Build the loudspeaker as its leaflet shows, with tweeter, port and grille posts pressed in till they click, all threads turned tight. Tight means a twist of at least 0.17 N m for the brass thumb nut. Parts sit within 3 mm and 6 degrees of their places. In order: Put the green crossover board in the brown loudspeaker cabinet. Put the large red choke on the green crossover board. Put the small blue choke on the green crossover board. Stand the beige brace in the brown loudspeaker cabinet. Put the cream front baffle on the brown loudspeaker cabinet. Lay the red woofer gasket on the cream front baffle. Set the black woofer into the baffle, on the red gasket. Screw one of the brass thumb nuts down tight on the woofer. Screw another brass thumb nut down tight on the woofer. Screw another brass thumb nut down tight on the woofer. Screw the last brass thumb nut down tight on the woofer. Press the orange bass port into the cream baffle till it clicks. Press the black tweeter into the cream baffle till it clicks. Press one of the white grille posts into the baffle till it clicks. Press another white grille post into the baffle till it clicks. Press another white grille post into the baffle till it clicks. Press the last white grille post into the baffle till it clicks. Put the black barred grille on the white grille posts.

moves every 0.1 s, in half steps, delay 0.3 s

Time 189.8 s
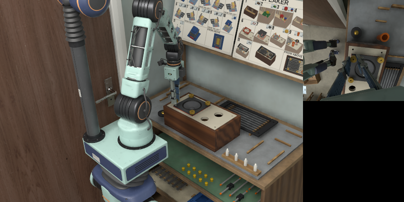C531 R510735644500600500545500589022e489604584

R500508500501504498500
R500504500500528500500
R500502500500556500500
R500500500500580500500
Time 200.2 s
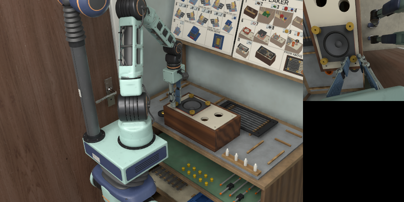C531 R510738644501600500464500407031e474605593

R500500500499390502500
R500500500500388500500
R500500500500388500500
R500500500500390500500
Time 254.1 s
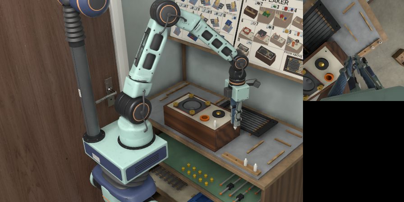C531 R571731593500600499537499407013e503607579

R506502580501484498500
R503500555503490500500
R503500525503494500500
hold
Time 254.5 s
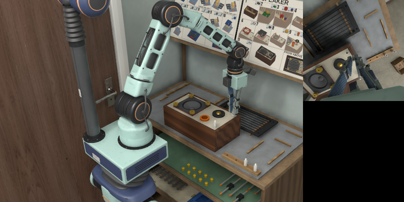C531 R572731615500600499551499414013e506611587

R500500500
hold
R500502500
R500510500
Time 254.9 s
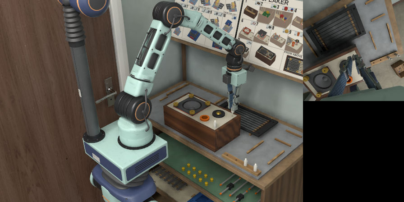C531 R573731617500600500553499415013e506612587

R500522500
R500524500
R500518500
hold
hold
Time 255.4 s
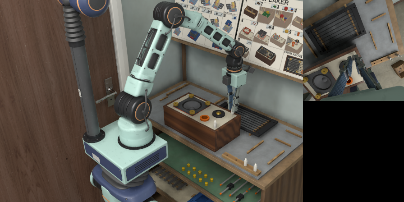C531 R573735617500600500553499415013e508613589

hold
R501508498
R501518498
R500524500
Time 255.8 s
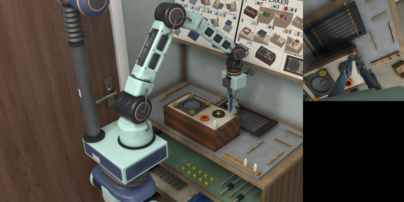C531 R573736617501600500553499415013e508613589

R500528500
R500530500499500502500
R500528500
R500520500
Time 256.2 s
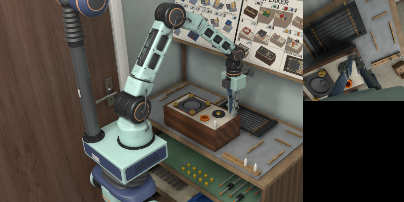C531 R572737617501600500553499415013e509614589

R500512500
R500502500
R500496500
R500494500
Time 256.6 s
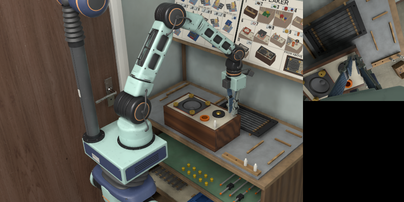C531 R572737617501600500553499415013e508614589

hold
hold
R500494500500500500510
R500494500500500500509
hold
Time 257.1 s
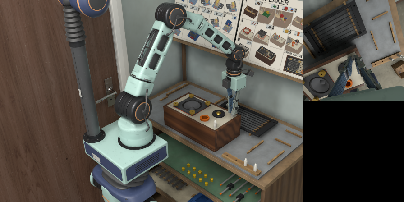C531 R573737617500600499553499415013e508614589

hold
R501490498
R501468496
R500458480500504500500
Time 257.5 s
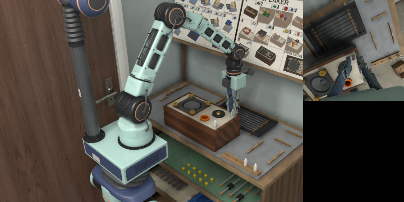C531 R573736617501600499553499415022e508613589

R502462458500508500500
R505476431500512500504
R509490403500518500500
R508498388499520502500
